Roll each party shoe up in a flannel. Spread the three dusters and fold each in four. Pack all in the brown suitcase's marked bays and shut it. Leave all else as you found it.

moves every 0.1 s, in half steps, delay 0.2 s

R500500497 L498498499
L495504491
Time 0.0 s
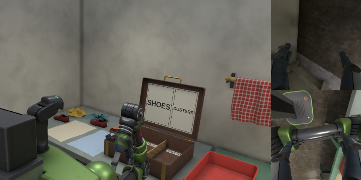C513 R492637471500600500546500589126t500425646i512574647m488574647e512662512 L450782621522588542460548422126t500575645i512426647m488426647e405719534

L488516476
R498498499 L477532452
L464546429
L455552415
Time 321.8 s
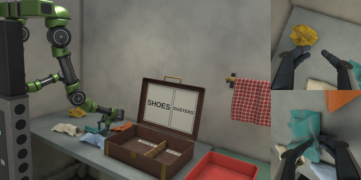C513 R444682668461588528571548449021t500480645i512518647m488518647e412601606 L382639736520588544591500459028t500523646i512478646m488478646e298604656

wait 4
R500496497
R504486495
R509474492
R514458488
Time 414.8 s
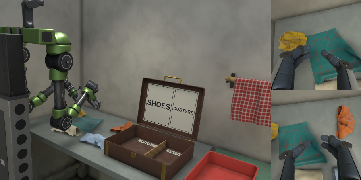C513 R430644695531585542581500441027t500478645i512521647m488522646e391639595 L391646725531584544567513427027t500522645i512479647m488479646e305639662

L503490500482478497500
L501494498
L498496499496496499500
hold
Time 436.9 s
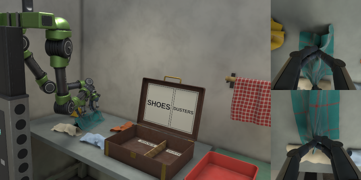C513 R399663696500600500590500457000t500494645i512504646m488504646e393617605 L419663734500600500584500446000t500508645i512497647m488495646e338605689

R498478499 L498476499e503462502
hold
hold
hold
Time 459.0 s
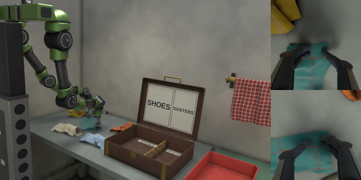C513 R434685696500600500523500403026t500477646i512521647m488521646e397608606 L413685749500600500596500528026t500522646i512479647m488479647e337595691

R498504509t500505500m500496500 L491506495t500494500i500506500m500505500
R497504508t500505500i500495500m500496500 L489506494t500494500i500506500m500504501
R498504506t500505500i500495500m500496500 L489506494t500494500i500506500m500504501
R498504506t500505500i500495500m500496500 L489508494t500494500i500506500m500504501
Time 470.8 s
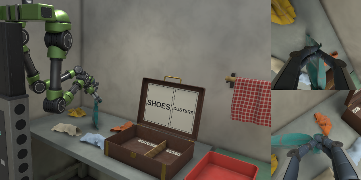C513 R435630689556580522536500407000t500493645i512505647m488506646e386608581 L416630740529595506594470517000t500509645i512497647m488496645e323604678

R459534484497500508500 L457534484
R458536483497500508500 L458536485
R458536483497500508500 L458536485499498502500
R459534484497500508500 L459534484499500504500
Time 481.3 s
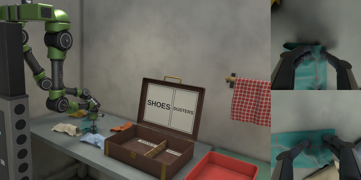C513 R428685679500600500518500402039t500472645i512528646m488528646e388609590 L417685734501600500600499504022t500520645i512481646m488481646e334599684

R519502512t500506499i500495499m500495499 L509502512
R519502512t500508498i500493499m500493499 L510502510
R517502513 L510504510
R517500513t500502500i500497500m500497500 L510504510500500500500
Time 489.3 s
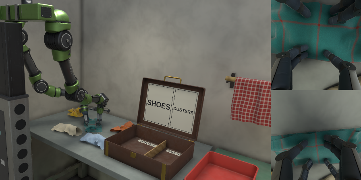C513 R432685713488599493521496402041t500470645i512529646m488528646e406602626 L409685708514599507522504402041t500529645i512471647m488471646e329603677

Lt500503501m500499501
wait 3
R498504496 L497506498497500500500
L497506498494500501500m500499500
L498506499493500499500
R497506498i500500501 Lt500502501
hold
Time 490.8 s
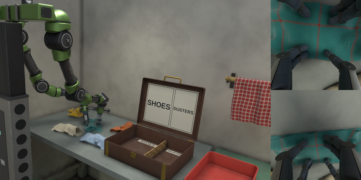C513 R432685713488599493521496402042t500469645i512529647m488528646e406602626 L409685708514599504522501402043t500531646i512471647m488471646e329602678

Rt500505500i500494500m500496500 L497506498t500494500i500505500m500504501
hold
R497506498497500500500m500496500 Lt500494499i500505500
Rt500505500i500494500m500496500 Lt500494499i500505500m500505500
Rt500505500m500496500 Lt500494499i500505500m500505500
Rt500505500i500495500m500496500 Lt500495500i500505500m500505500
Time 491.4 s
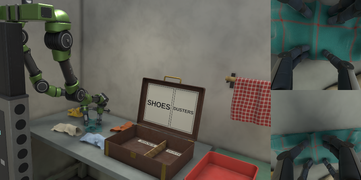C513 R432685713488599493521495402035t500473645i512525647m488525646e406602626 L409685708514599504522501402035t500526646i512476647m488473647e329602677

R498504496t500505500i500495500m500496500 L498504496t500496500i500505500m500504500
Rt500505500i500495500m500496500 Lt500496500i500505500m500504500
Rt500505500i500495500m500496500 L498506496t500495500i500505500m500504501
Rt500504500i500495500m500496500 Li500505500
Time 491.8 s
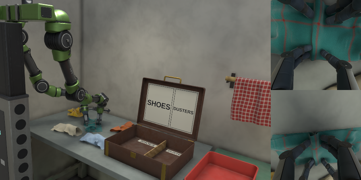C513 R432685713488599492521495402025t500478645i512520646m488521646e406602626 L409685708514599504522501402024t500520645i512481647m488477646e329602677

Rt500504500i500496500m500496500 Lt500496500i500505500m500503501
R500506497t500504500i500496500m500496500 Lt500495500i500505500m500504501
Rt500504500i500496500m500496500 Li500505500
Rt500504500m500496500 Lt500495500i500506500m500504501
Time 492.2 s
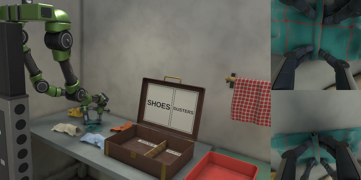C513 R432685713488599492521495402015t500484645i512515646m488516646e406602626 L409685708514599504522501402015t500515645i512486647m488481646e329602677

Rt500504500i500497501m500496500 Lt500495500i500507499m500504501
Rt500505500i500497501m500495500 Lt500494500i500508499m500504501
R498504496t500505500i500496501m500495500 L497506498t500499499i500504498m500504500
Rt500500499i500501500m500494499 Lm500505500
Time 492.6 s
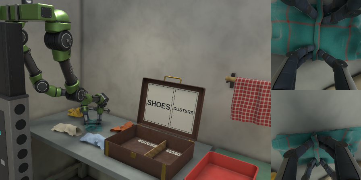C513 R432685713488599492521495402009t500487646i512512646m488513647e406602626 L410685708514599504522501402009t500512646i512488648m488485646e329602678

Rm500493499 Lt500500499m500505500
Rt500499499m500494499
Rm500494500 Lm500499500
Rm500494500 Lt500493497i500507497m500502499
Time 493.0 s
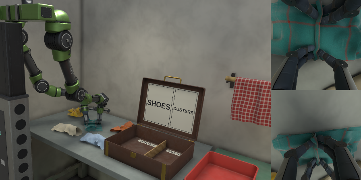C513 R432685712488599492521495402006t500487645i512512646m488509647e406602626 L410685708514599504522500402007t500513646i512488648m488490646e329602678

Ri500502501m500494499 Lt500488495i500511496m500506498
Ri500501501m500497499 Lt500486494i500513495m500509497
R498504499t500506498i500497500m500494497
Rt500511496i500493498m500491495
Rt500513494i500492497m500489494
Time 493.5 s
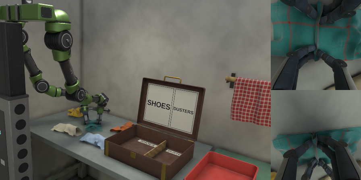C513 R432685712488599492522495402005t500486645i512512646m488506648e406602626 L410685708514599504522500402000t500509644i512490647m488492645e329602678

Rm500489495
Rt500511495i500494498
hold
hold
hold
R500504497 L497506498
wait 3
L497508498
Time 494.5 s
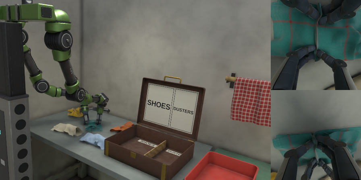C513 R432685712488599492522495403000t500490644i512508645m488505646e406602626 L410685708514599504522500402000t500508644i512490647m488493645e330602678

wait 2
R501498498503502502500 L495500496500502497500
R501492498505504504500 L495494496501504496500
R501484498 L495486496501504496500
R500476497503502502500 L495478496
R500470497 L495472496
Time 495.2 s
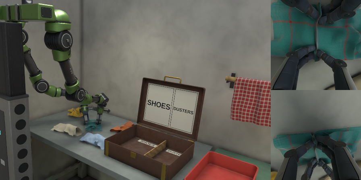C513 R432685712487599493521496402000t500490644i512508645m488505646e406602625 L410685708516599504521500402000t500508644i512490647m488493645e329603677

R500468497 L495470496
R500466500503498500500 L497468498
R500466500 L497466498500498500500
R500464500 L497466498
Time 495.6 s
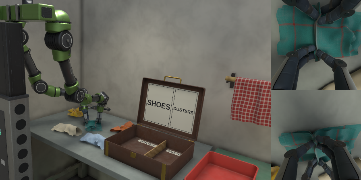C513 R432681712486599494520497402000t500490644i512508645m488505647e405603623 L409681708517599504520500402000t500508644i512490647m488493645e327603676

R500462500502498501500 L495464496
R500460500 L495462496500498500500
R500460500503498500500 L495460496
R498458499503498500500 L496460495500496500500
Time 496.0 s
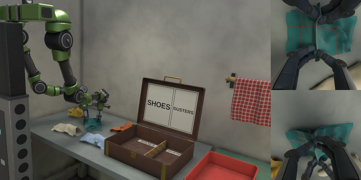C513 R432675712486599495521498402000t500490644i512508645m488505647e405603622 L409675707517598504520500402000t500508644i512490647m488493645e326604675

R498458499503496500500 L496460495
R498456499503496500500 L495458494500494500500
R497456498503494500500 L493458492502494501500
R494454498503490500500 L493456489502490501500
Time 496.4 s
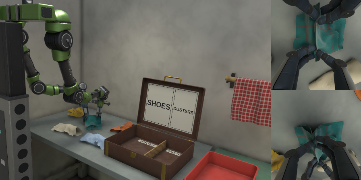C513 R431668712485599497523500403000t500490644i512508645m488505647e404604620 L409668707517598504522500403000t500508644i512490647m488493645e324605674

R491454498503488500500 L490456487502488501500
R490454500504486501500 L489456484503486502500
R488456499504484501500 L488458483503484502500
R487460497504482501500 L488462483504484501500
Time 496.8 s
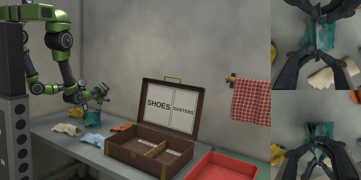C513 R430661712486599497528501404000t500490644i512508645m488505647e404604619 L408661706516598506527501404000t500508644i512490647m488493645e322605672

R485464496504482501500 L486466482504482501500
R484468498506480502500 L486470479506480502500
R481472498505480504500 L486474479505480504500
R480476497508478503500 L486478476505478504500
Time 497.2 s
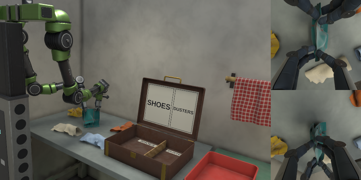C513 R428654712485599498537504407000t500490644i512508645m488505647e403604619 L407654703515598510536504407000t500508644i512490647m488493645e319606669

R478478493509478505500 L482482474505478504500
R475482490511476506500 L481484473508476503500
R473482489511476506500 L480484470508476503500
R473486489509476507500 L480486470508476503500
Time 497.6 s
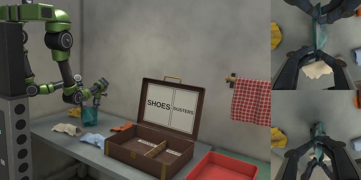C513 R425650711483599500548508413000t500490644i512508645m488505647e403605619 L405650700511598514548507412000t500508644i512490647m488493645e315607666

R473488489509476507500 L481490473506476505500
R475490490509478507500 L482492474505478504500
R478492493508480506500 L484494478505480504500
R485494496 L491496483
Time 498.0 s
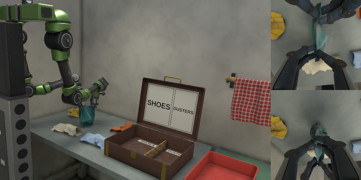C513 R420648709479598503560515421000t500490644i512508645m488505647e403605617 L401648696507598520559512420000t500508644i512490647m488493645e310608663

R491496498503494502500 L495496491
L496498495500498500500
hold
hold
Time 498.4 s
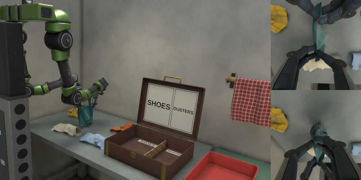C513 R417647708476597504566520427000t500490644i512508645m488505647e402605617 L400647693503597522566515426000t500508644i512490647m488493645e308608662

hold
hold
hold
hold
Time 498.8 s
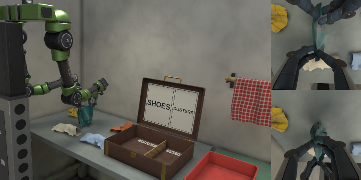C513 R417647708475597505566520427000t500490644i512508645m488505647e402605616 L400647693503597522566515426000t500508644i512490647m488493645e308608662

hold
hold
hold
hold
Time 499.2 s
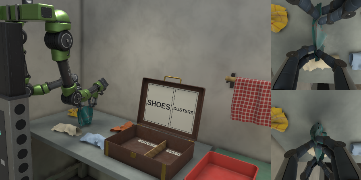C513 R417647708475597505566520427000t500490644i512508645m488505647e402605616 L400647693503597522566515426000t500508644i512490647m488493645e308608662

hold
hold
hold
hold
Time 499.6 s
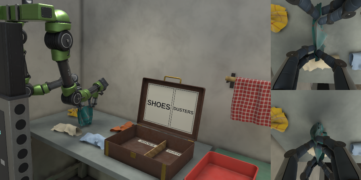C513 R417647708475597504566520427000t500490644i512508645m488505647e402605616 L400647693503597522566515426000t500508644i512490647m488493645e308608662

R498498496504492501500 L500502487502492504500
R496500489508484506500 L503504477504484505500
R494502485509480507500 L506506469504478505500
R496504482510478510500 L508506466505476504500
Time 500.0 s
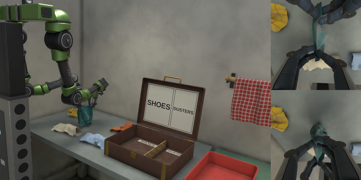C513 R416647708475597505567521429000t500490644i512508645m488505647e402605616 L400647692502597523568516428000t500508644i512490647m488493645e308608662

R499506482508482509500 L509508469505480504500
R503510482508484509500 L510510470505484504500
R508512483507488508500 L514514473504488505500
R511516483506490505500 L518516473504490505500
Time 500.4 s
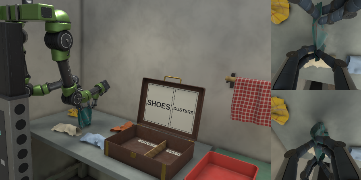C513 R416649705469595507574528439000t500490644i512508645m488505647e403605616 L401649687496597525576520438000t500508644i512490647m488493645e308608661

R515520481505492504500 L520520475504494505500
R520522480 L521522476504496505500
R522522482502498504500 L521524476
R522522482504498505500 L523524477503498502500
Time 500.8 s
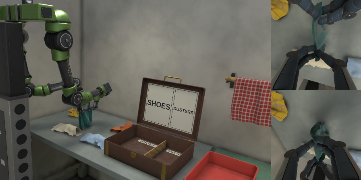C513 R418652702465593508576533444000t500490644i512508645m488505647e404605615 L404652683491596527578524442000t500508644i512490647m488493645e311608661

R525524481 L524526478
R525524481505500504500 L524526478503500502500
R526526482 L526526480
R526526482503500502500 L524526478
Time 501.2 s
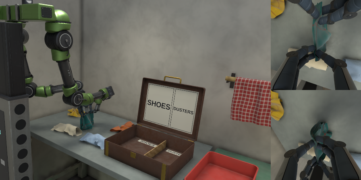C513 R422656698463592509576536445000t500490644i512508645m488505647e405605614 L408656680489595529578526444000t500508644i512490647m488493645e315608661

R527526481503500502500 L526528477502500501500
R527526481502500504500 L526526477
R527526481503500502500 L526528477500500503500
R527526481503500502500 L527528478
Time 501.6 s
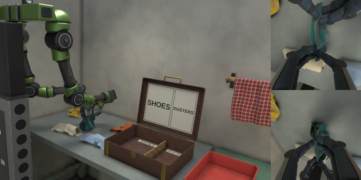C513 R426661695461591510575538446000t500490644i512508645m488505647e407605614 L413661677488595530578528444000t500508644i512490647m488493645e319607661

R529526479503500502500 L527528478502500501500
R529526479503500502500 L527528478502500501500
R527526481503500502500 L527526475502500501500
R527526481503500502500 L526526477502500501500
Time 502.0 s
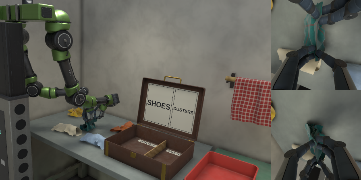C513 R431666692459590512574541447000t500490644i512508645m488505647e409605614 L418666674486594530578529444000t500508644i512490647m488493645e325606660

R527524481 L526526477502500501500
R527524481502500501500 L526526477
R527524481 L526524477502500501500
R526522482 L524524478
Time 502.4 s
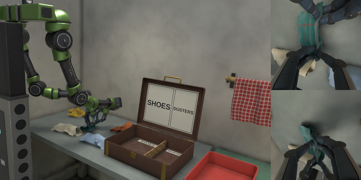C513 R436670688457589513573543447000t500490644i512508645m488505647e412604615 L422671670485594531577531445000t500508644i512490647m488493645e330604660

R526522482 L524524478502502501500
R523522483 L524524478502502501500
R523520483 L524522478503500502500
R525518484 L523520480
